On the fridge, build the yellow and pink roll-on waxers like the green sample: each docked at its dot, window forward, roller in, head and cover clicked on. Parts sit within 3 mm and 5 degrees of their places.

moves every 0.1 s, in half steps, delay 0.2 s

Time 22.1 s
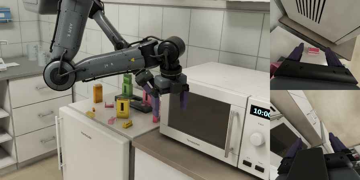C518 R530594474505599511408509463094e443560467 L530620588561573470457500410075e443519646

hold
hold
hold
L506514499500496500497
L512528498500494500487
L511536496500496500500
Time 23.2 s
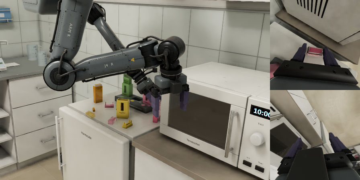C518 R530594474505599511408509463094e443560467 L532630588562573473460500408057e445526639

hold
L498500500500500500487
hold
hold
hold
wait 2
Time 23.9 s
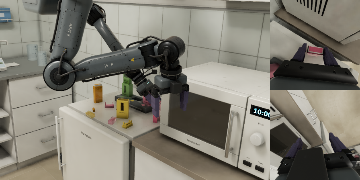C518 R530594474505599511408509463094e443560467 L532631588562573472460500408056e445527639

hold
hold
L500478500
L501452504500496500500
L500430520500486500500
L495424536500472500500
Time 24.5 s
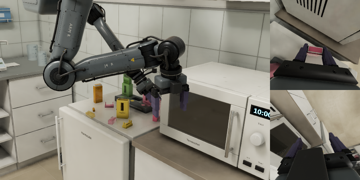C518 R530594474505599511408509463094e443560467 L532626588563573473461500408050e444524642

L492428552500460500500
L489440561500452500500
L490444565500448498500
L488446567500446500500
L486446568500446500500
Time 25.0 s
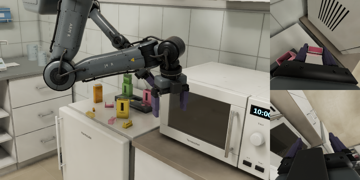C518 R530594474505599511408509463094e443560467 L530608603568573499499500400050e435517652

L486446566500446500500
L486448566500446500500
L484450566502446500500
L484466564502446500500
L485492558500450500500
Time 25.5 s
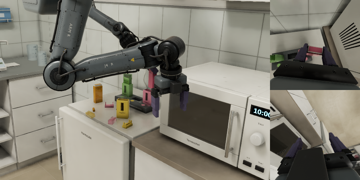C518 R530594474505599511408509463094e443560467 L526593621560573533548500412050e428518654

L489526539500468502500
L494550520500484502500
L499548504
L500532500
L500516500
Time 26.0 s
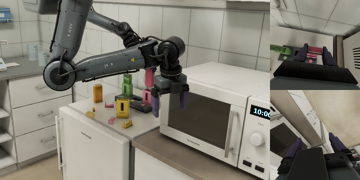C518 R530594474505599511408509463094e443560467 L524599630549573547569500428050e429524650

hold
L500500500
hold
hold
L500500500
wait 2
L500502498
L497508496500498498500
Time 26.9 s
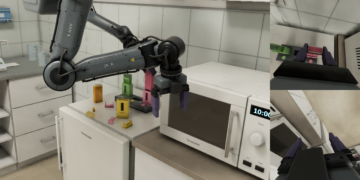C518 R530594474505599511408509463094e443560467 L524601630549573547569500428050e430524650

L498514498
L500522500
L500544500
L500564498
L500572498
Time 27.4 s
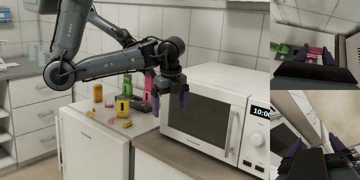C518 R530594474505599511408509463094e443560467 L523608630549573547570500428050e432524649

L500568500
L500548500
L498524498
hold
hold
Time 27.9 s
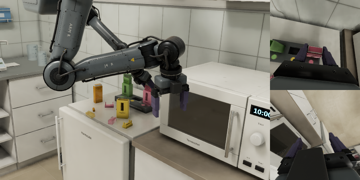C518 R530594474505599511408509463094e443560467 L523623630549573547570500428050e437527644

L500502500
hold
L500502500500500500510
L500502500500500500508
hold
hold
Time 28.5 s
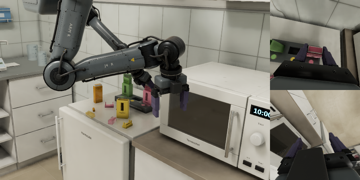C518 R530594474505599511408509463094e443560467 L523623630549573548570500428050e437528644

hold
hold
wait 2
L485482487
L470466471500496500507
L451466454500486500500
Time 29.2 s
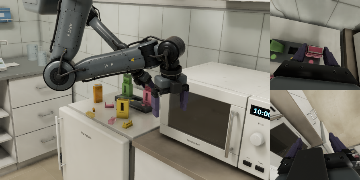C518 R530594474505599511408509463094e443560467 L523622630549573548570500428058e436527644

L435472439500474500518
L424486431502462500500
L419500430502456500529
L419504426502452500500
L419506428502452500512
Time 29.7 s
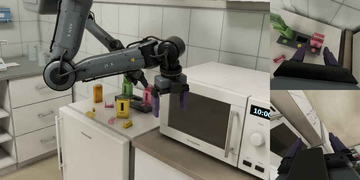C518 R530594474505599511408509463094e443560467 L506615615538573557584500445075e428537639

L429510436502458500500
L444516450502466502500
L468522471502480502500
L490526490
L498518500
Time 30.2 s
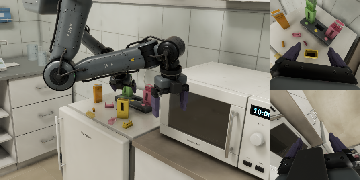C518 R530594474505599511408509463094e443560467 L487618599514572568598500480094e425549626

hold
L500502500
hold
hold
hold
L501512506498500498491
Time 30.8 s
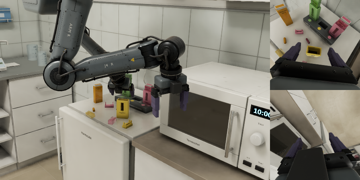C518 R530594474505599511408509463094e443560467 L487622598513572568598500481094e426549625

L504526511498500498480
L504534509
L503534504500500500475
L500528502
L500522500
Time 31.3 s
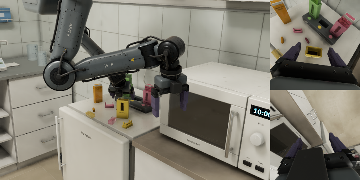C518 R530594474505599511408509463094e443560467 L488628600513572568598500481078e426549624

L500512500
L500504500
hold
L500500500500500500487
hold
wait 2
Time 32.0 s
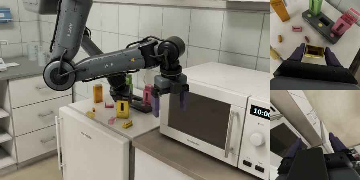C518 R530594474505599511408509463094e443560467 L488631600513572568598500481069e427550623

hold
hold
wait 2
L500476502500502500500
L504452509500504500500
L515444536500512500500
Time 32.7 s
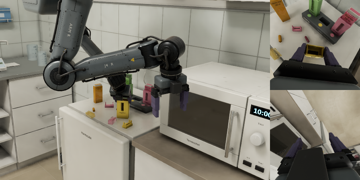C518 R530594474505599511408509463094e443560467 L488629600514572568598500481062e427549624

L526448562500522500500
L536464585502530500500
L540482592502536500500
L540490594500536500500
L540490594500536500500
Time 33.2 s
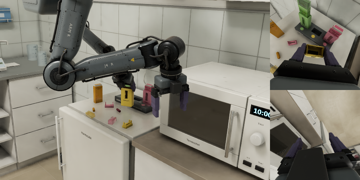C518 R530594474505599511408509463094e443560467 L496618617529572563591500459062e424538640

L540490594500536500500e507420558
L540490592500534500500e503424548
L531498578500530500500
L525506558500524500500
L514516532500514500500
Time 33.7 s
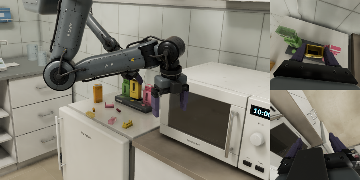C518 R530594474505599511408509463094e443560467 L507616642548572551573500432062e426517655

L504522511
L500516500
L500506500
hold
L500500500
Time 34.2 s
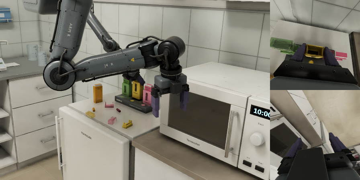C518 R530594474505599511408509463094e443560467 L509620646551572548569500427062e428516655

L500500498
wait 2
L500504498
L497508496498500502500
L497514496
L500518498500500500500
L500524498
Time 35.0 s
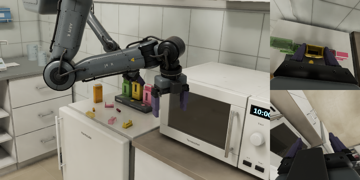C518 R530594474505599511408509463094e443560467 L508622646550573547569500428062e428517654

L500526498
L500520500
L500514500
L500508498
hold
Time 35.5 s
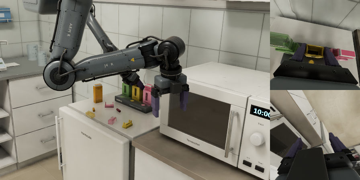C518 R530594474505599511408509463094e443560467 L508628646550572548569500428062e430520652

hold
L500502500500500500510
L500502500500502500507
hold
hold
hold
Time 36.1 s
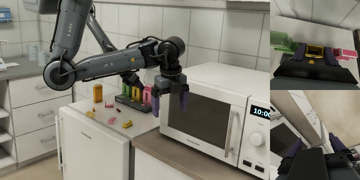C518 R530594474505599511408509463094e443560467 L508628646550572547569500427062e430520652

L500500500
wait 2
L488484488
L473466477500498500500
L456450472500492500500
L443444470500484500500
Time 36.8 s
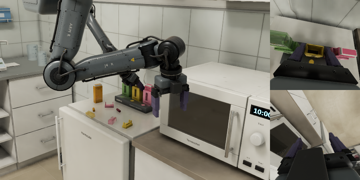C518 R530594474505599511408509463094e443560467 L506626644550572547569500427069e428519653

L434460486502470500500
L432482505504454497503
L432494515504448497500
L433498521504446499504
L431500523504446499500
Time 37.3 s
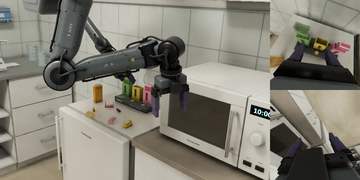C518 R530594474505599511408509463094e443560467 L490616641536571560586500449069e415523655

L431502521504446499500
L433500521504446499500
L434500519504448499500
L434500517504448501500
L432498517504446501503
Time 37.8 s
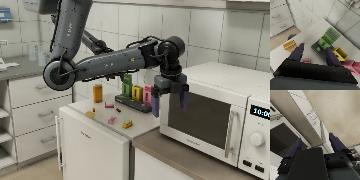C518 R530594474505599511408509463094e443560467 L471616647502569572600500498073e399536645

L434500515504448501500
L436502514504450501500
L445506510504456501500
L458512506502466502500
L476520504502482502500
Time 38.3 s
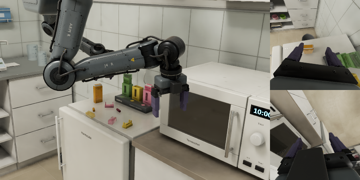C518 R530594474505599511408509463094e443560467 L453616652466567566589500545076e391544636

L492524501502494502500
L500516500
hold
hold
hold
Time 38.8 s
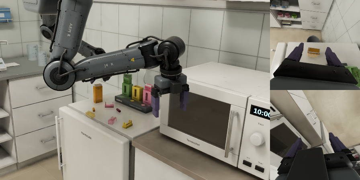C518 R530594474505599511408509463094e443560467 L448621652457565563583500556076e392546634

hold
L497514507500498500496
L494530511500496498486
L496536509
L497536505498498500481
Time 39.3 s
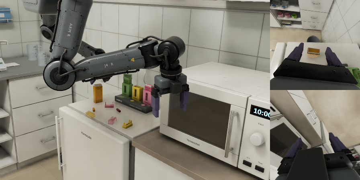C518 R530594474505599511408509463094e443560467 L448624654457566562582500557076e392546633

L498532502
L500524500
L500512500
hold
hold
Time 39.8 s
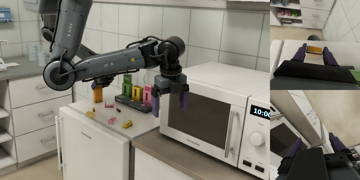C518 R530594474505599511408509463094e443560467 L447631654456566561581500558057e394549630

L500500500500500500488
hold
hold
hold
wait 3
L500500500500500500494
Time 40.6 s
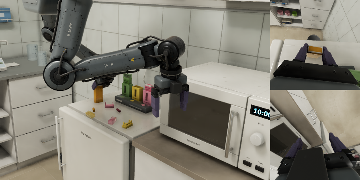C518 R530594474505599511408509463094e443560467 L447631654456566561581500558050e394549631

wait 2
L500476500
L502448502500502500500
L511424502500508500500
L524412499500518500500
L551420499500532500500
L571436499502546500500e521464545
